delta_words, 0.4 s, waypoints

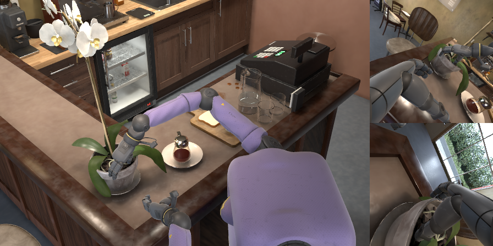R -272 1109 1227, -26 94 21, -57 3 -82, 80, tips 17 -6 105, 26 90 106, 7 90 106. L -106 1094 1051, 18 33 93, 95 -29 -8, 83, tips 17 11 104, 26 -92 106, 7 -92 106. Camera 1237, -1 59 81, 100 2 0

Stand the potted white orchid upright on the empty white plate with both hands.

R right 8 down 1 away 45 ccw 12 close 17t500508501i500494501m500496501 L away 2 tipaway 0t500500500i500500500m500500500
